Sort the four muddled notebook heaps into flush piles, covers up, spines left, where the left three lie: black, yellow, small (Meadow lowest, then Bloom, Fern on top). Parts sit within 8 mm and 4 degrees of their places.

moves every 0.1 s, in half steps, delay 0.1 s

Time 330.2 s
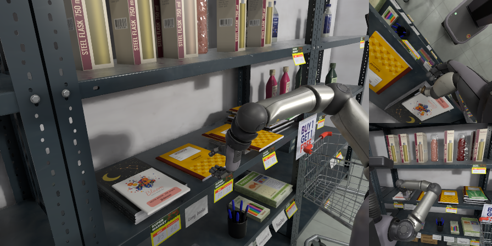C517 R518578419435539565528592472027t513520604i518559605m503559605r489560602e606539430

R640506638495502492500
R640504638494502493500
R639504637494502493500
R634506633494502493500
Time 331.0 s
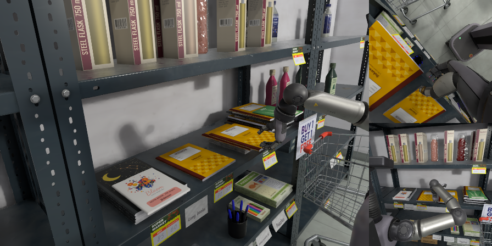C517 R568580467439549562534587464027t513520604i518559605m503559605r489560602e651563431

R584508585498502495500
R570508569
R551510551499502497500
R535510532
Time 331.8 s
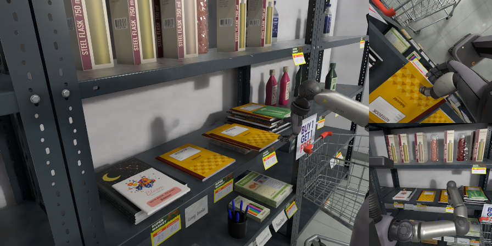C517 R589584487441553561536585462027t513520604i518559605m503559605r489560602e658570428

R499498497
hold
hold
R497496497
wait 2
R498498499
hold
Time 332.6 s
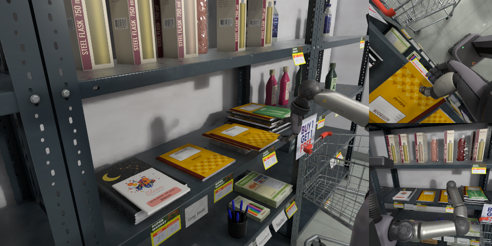C517 R589584487441553562536585462027t513520604i518559605m503559605r489560602e658570428

hold
R498518499
R497538501
R497554501
R497554501
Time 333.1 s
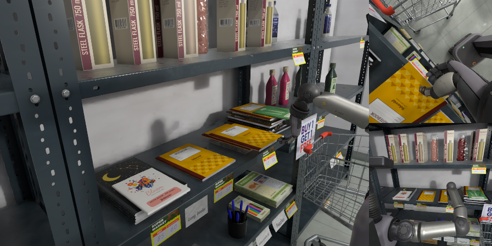C517 R589586487441553561536585462027t513520604i518559605m503559605r489560602e658570427

R498538499
hold
hold
hold
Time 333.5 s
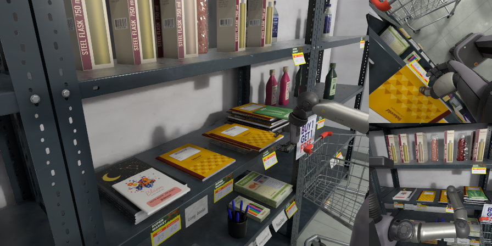C517 R588594488441553562536585462027t513520604i518559605m503559605r489560602e659573427

hold
R490498509
R480498518
R471498527
R467498530
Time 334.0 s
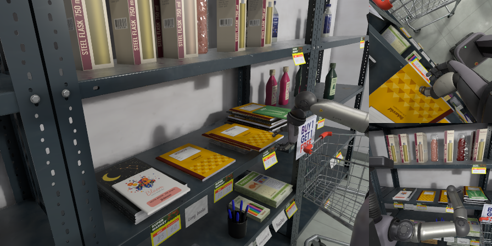C517 R587594490441553562536585462027t513520604i518559605m503559605r489560602e658572427

R471498527
R477498521502500501500
R488494510513500511500
R498488499529500526500
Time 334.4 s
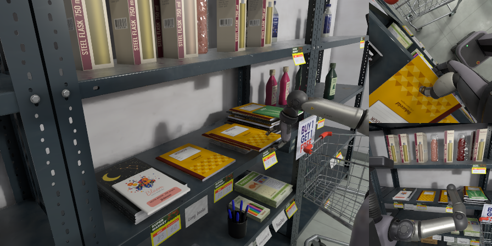C517 R582594495441552562536585462027t513520604i518559605m503559605r489560602e653568430

R508480490547500545500
R514472486559500559500
R512472485559500559500
R507474486550500549500t500504500i500501500r500497500e557560438
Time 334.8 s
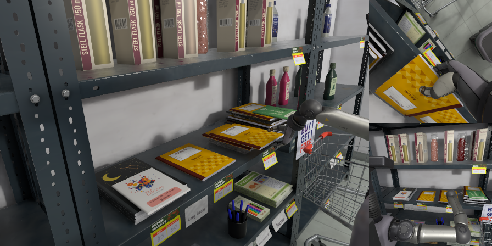C517 R583590494432517572512598487027t513520604i518560605m503560605r489560602e663576424

R502482490531498531500t500505500r500496500
R500490494r500496500
Rt500504500i500501500r500501500
R501498498502500501500t500504500
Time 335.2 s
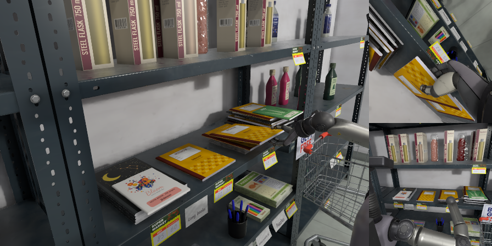C517 R584586493431492572495600505024t513524604i518560605m503560605r489558602e670584416

Rt500504500
Rt500504500
Rt500504500i500501500
Rt500504500
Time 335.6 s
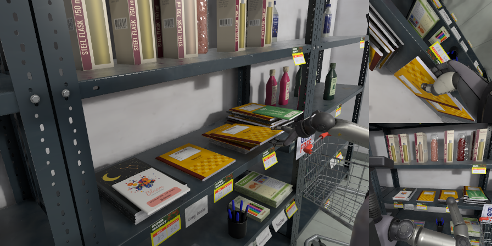C517 R584586493431492572494600506020t513529604i518561605m503560606r489560602e670585415

Rt500504500
Rt500504500
Rt500504500i500501500
Rt500504500
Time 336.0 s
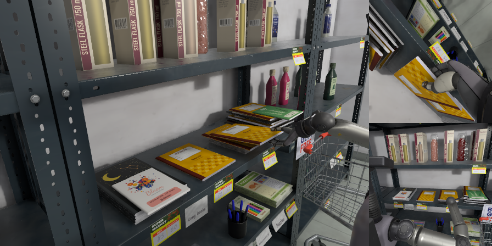C517 R584586493431492572494600506016t513533605i518562605m503560606r489560602e670585415

Rt500502499i500499500
Rt501512494i499492499m500495498r501498500
Rt503523487i499484497m501491497r501496499
Rt504529481i499481494m501488496r501495499
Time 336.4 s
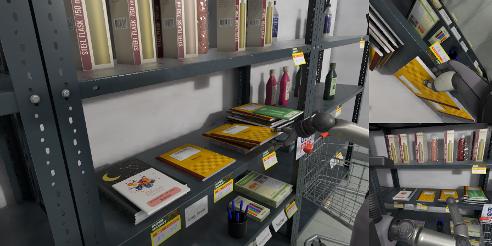C517 R584586493431492572494600506010t513538603i518561605m503560605r489560602e670585415

Rt504525483r500495499
Rt504524484i500483494m500489496
hold
Rt504525484
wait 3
R498494499
R499478497504500506500
R499460497511500511500
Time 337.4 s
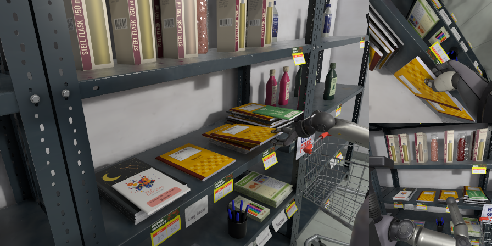C517 R584586493431492572495600506004t514541602i518557604m503558605r490558602e670584415

R501444496515500516500
R501438496517500517500
R501452496512500513500
R500472496508500507500t504527482i499485496m500490497
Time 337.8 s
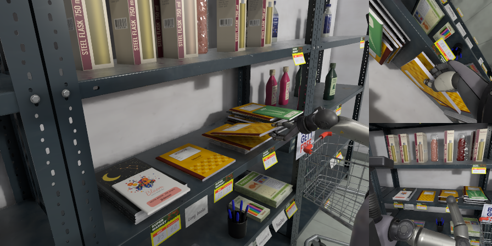C517 R584578493432482571488598513005t514540603i518557604m503558604r490557602e671585415

R499490497
R499496497503500503500
hold
hold
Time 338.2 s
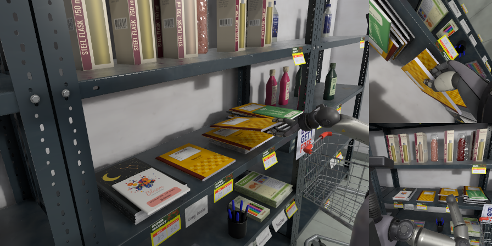C517 R584575492433478571485598516005t514540602i517557604m503558604r490556602e671586414

R465498485
R430498470
R397498451
R386498438
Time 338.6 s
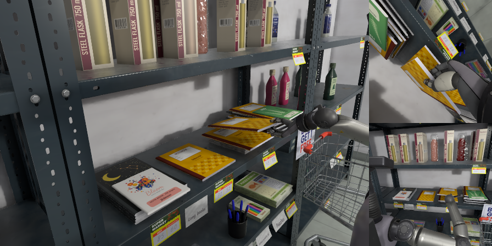C517 R580575490433478571485597516005t514540602i517557604m503558605r490556602e670584416

R393498426501498503500
R407498418
R416498415499496502500
R420496412
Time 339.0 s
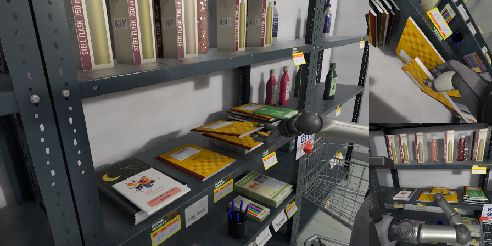C517 R561575479432478570485597516005t514540602i517557604m503558605r490556602e662576424

R421496398
R426498383502498501500
R441498384
R457500398
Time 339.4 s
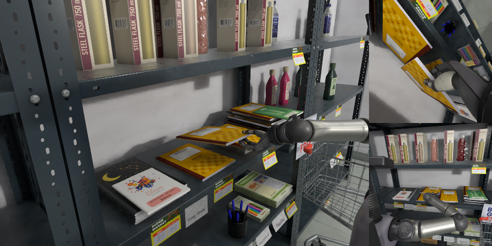C517 R548575463431478569485598515005t514540602i517557604m503558605r490556602e652567431

R475516435498498499500e456482514
R489536468495498496500e476500508
R495562492490500492500e488514508
R498580499487500489500
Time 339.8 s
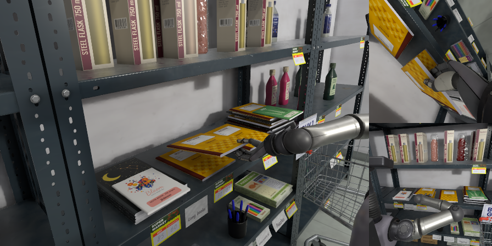C517 R542578449431480569486598514005t514540602i517557605m503558605r490556601e644562434

R498580499487500489500
R498566499491500490500t503527482i500484495
R499540497494500493500
Rt502521488i500487497m501492498
